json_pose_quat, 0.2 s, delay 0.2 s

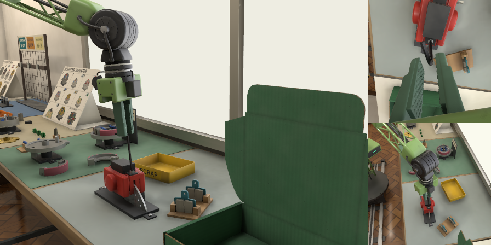R 1020 -89 177, 6 -3 -100, 28 96 -1, 18. Base. Camera 1286 -922 395, -15 97 -21, 99 15 -2
{"arm": {"position": [1.020, -0.089, 0.177], "rotation": [0.034, 0.139, 0.990, -0.008], "gripper": 0.018}, "base": [0.000, 0.000, 0.000]}

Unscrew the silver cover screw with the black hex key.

{"arm": {"position": [1.021, -0.090, 0.148], "rotation": [0.035, 0.143, 0.989, -0.008]}}
